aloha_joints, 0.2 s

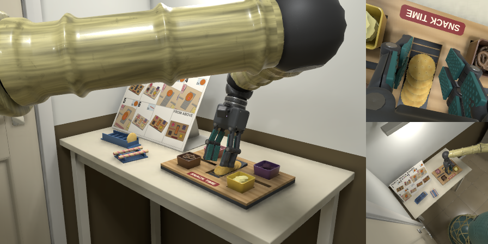R joints 102 48 65 95 -66 -86 -131, 715 -278 62, -35 6 -93, 15 99 1, 51. Torso joints 654. Base. Camera -22 -773 417, 73 63 -27, 65 -76 0
[1.780, 0.834, 1.128, 1.651, -1.158, -1.503, -2.279, 0.46, 0.654, 0.000, 0.000, 0.000]

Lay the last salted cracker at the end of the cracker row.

[1.787, 0.821, 1.170, 1.684, -1.156, -1.472, -2.086, 0.46, 0.661, 0.000, 0.000, 0.000]
